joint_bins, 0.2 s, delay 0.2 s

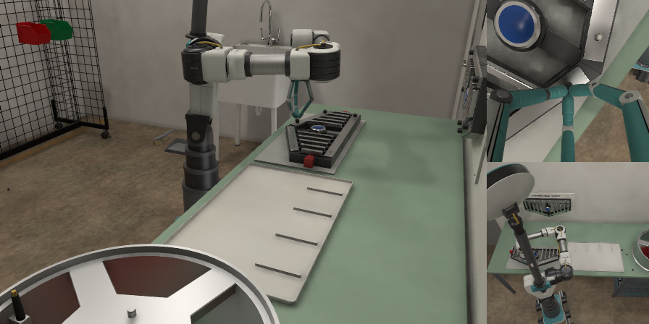R joints 99 12 -88 106 -87 92 112, 380 101 76, 0 0 -100, -95 30 0, 2, tips 0 -7 199, 7 4 200, -6 4 200. Torso joints 266. Base. Camera 349 -1563 611, -10 91 -41, 99 11 0

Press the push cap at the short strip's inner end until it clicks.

126 128 126 128 125 126 128 0 128 130 128 125 127 127 130 127 127 128 128 128 128
